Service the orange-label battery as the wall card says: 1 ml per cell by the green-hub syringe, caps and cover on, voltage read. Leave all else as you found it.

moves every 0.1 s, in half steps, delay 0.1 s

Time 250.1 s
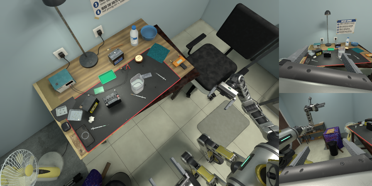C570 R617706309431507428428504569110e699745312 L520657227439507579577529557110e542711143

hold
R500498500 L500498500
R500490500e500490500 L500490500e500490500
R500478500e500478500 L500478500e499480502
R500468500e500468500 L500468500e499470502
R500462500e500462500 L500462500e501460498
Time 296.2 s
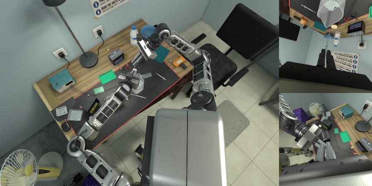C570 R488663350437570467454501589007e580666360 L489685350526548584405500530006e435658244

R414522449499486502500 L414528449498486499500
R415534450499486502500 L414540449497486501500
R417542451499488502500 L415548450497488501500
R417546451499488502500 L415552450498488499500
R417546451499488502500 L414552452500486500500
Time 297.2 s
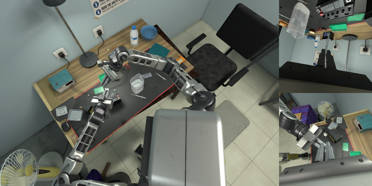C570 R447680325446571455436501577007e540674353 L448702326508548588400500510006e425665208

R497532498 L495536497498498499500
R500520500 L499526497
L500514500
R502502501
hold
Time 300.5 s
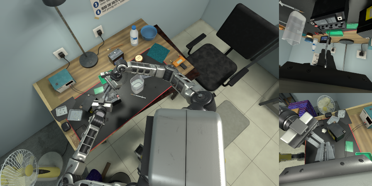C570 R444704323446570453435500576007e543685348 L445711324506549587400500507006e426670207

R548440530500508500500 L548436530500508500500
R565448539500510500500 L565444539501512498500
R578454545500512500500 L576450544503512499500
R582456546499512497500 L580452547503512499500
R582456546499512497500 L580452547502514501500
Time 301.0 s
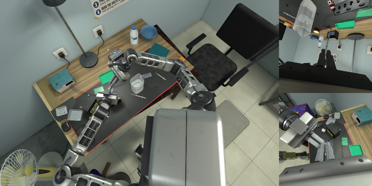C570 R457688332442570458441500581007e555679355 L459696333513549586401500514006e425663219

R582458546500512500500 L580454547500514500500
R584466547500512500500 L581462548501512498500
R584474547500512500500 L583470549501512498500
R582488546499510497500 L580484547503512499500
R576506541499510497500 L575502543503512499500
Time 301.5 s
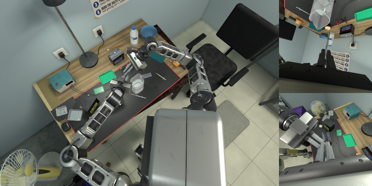C570 R479678345437570465451500587007e578672359 L481685346523549584403500526006e431658238

R558536532500508500500 L555532533500510500500
R538562519500506500500 L535558519500506500500
R519584508 L516580508
R506594502 L503590502
R501592498 L497588501
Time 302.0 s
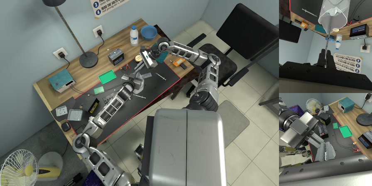C570 R493688353435570469457500590007e596668354 L494696353529549582406500533006e439665248

R501578498e502528487 L497576501
R501556498 L498552499
R501534498 L497530501
R503516499 L499512502
hold
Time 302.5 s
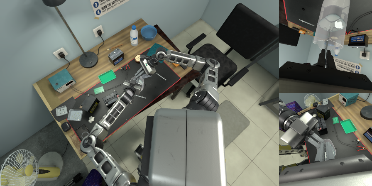C570 R493706353435570469457500590007e598673351 L494714353529549582406500533006e443675246

hold
L497498501
hold
R501496498
R501490498
R500480500
R498470499
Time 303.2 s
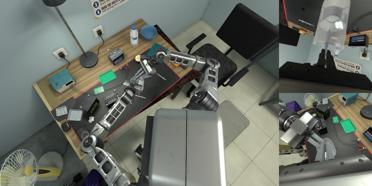C570 R493706353436570469457500590007e598673351 L495714353529549582406500533006e443676247

R500464500
R501464498
R501462498
R501464498
R500468500
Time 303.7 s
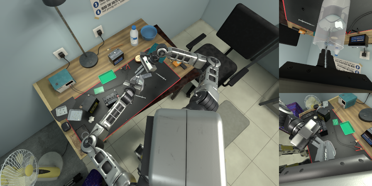C570 R493697353436570469457500590007e597671353 L495714354529548583406500533006e443676246

R500470500 L498500499
R500470500 L498490499
R500464500 L500476500
R500444500 L500450500
R500422500 L500426500
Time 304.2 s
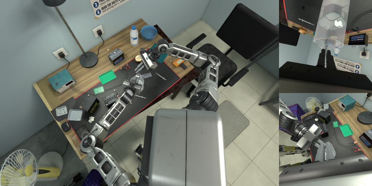C570 R493689353436570469457500590007e596668354 L494711353529549583406500533006e442674247

R500406500 L498412499
R497402498 L497408498
R481416489500496500500 L482422488498498499500
R463436480499494502500 L464442478498494499500
R440466467499490502500 L441472465498490499500
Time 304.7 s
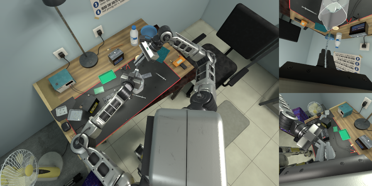C570 R491666352437570468456500590007e587665359 L493688353528548583405500532006e437660247

R425492457499488502500 L425498457500488500500
R417516451500486500500 L419522452500488500500
R417532451500486500500 L417536451498486499500
R419542452499486502500 L419548452497486501500
R420548453499488502500 L420552453497486501500
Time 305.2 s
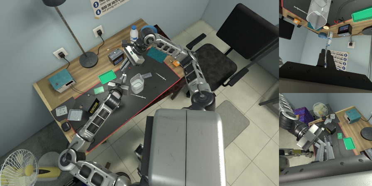C570 R472666340441571461446501584007e564668361 L473688341519548586402500522006e428660231

R422550455499488502500 L420554453498486499500
R425548454499488502500 L422554455498486499500
R436548462500490500500 L434554462497488501500
R451548472500492500500 L450552471497492501500
R472544484499494502500 L471550483497494501500
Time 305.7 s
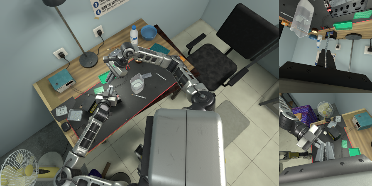C570 R452679328445571455437501578007e546673355 L453701329509548587401500510006e425666213

R488540492 L486546493
R498530499 L497534498
R500518500 L500524500
R502508501
hold
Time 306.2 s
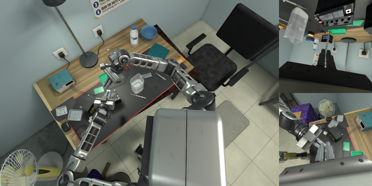C570 R447688326446570453435500576007e544677353 L449710327506548587400500508006e427671210

hold
L500504500
hold
R501502498 L500508500
R501506498 L501512498
R501510498 L501516498
R501512498 L501516498
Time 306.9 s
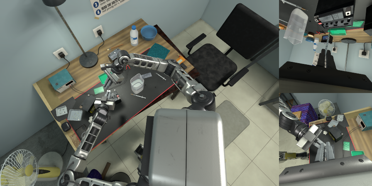C570 R448689325446570453435500576007e544678353 L449711326506548587400500508006e427671210

R500510500 L500516500
R502508501 L500512500
L500508500
hold
hold
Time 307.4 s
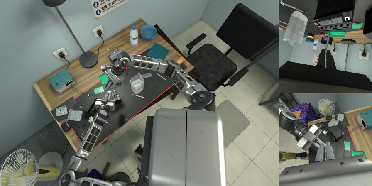C570 R448692325446570453435500576007e545679352 L449714326506549587400500508006e427673210

R500504500 L500508500
R500512500 L500510500
R500522500 L500512500
R502530501 L500508500
R502538501 L502504501
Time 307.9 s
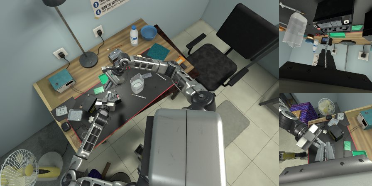C570 R448695325446570453435500576007e545680352 L449716326506549587400500508006e428674210

R500540500
R500540500
R500540500
R500536500
R500528500
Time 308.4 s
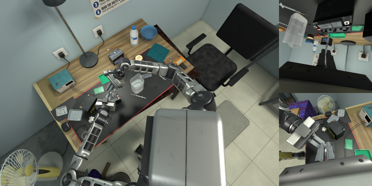C570 R448706325446570453435500576007e547684350 L449717326507549587400500508006e428674210

L500492500
R500494500 L500482500
R502468501 L499462502
R507448504e494486508 L504444505
R522436515501504498500 L520432513501504498500
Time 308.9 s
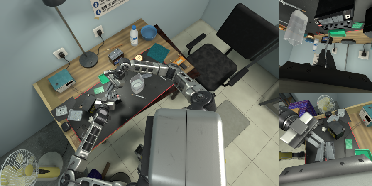C570 R448703326446570453435500576007e547684350 L449711327506549587400500507006e427672210

R539434524501506498500 L539430524501508498500
R560438536500510500500 L560434536502510501500
R576446544500512500500 L575442543502512501500
R584450547500512500500 L581446548501514498500
R584452547500514500500 L581448548501514498500
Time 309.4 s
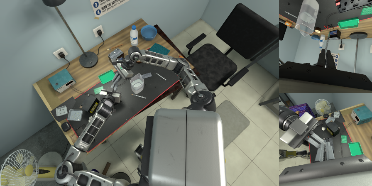C570 R462687334442570458441500581007e558678356 L463694335513549586401500515006e426664221

R584456547499514497500 L581452548503514499500
R586462548499514497500 L584460547503514499500
R587478549500514500500 L584476547501514498500
R584498547500512500500 L580494547500514500500
R566526538499510497500 L564524538500512500500
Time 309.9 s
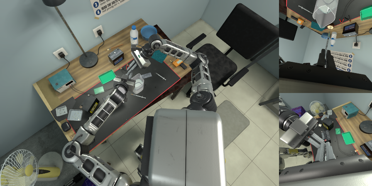C570 R484677348436569466453500588007e581670358 L486685349525549584404500528006e432658240

R546556524499506497500 L544552525503508499500
R524582511 L519580511
R508596503501502498500 L505594503
R503596499 L497592501500500500500
R503584499 L498580499
